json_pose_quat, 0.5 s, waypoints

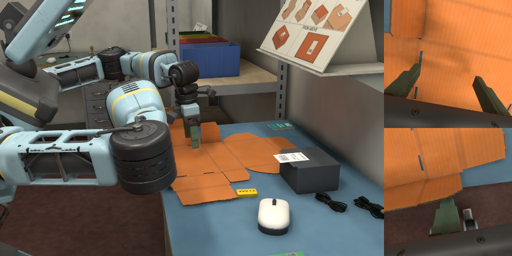R 434 -102 56, 23 8 -97, -5 -99 -9, 0. L 598 100 46, 8 -1 -100, -6 -100 1, 90. Base. Camera 291 -1000 474, 26 91 -32, 96 -28 -3
{"right": {"position": [0.434, -0.102, 0.056], "rotation": [0.042, -0.992, 0.028, -0.112], "gripper": 0.000}, "left": {"position": [0.598, 0.100, 0.046], "rotation": [0.004, 0.999, -0.028, 0.041], "gripper": 0.090}, "base": [0.000, 0.000, 0.000]}

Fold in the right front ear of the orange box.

{"right": {"rotation": [0.043, -0.993, 0.023, -0.111]}, "left": {"position": [0.598, 0.100, 0.009], "rotation": [0.005, 0.999, -0.028, 0.043]}}
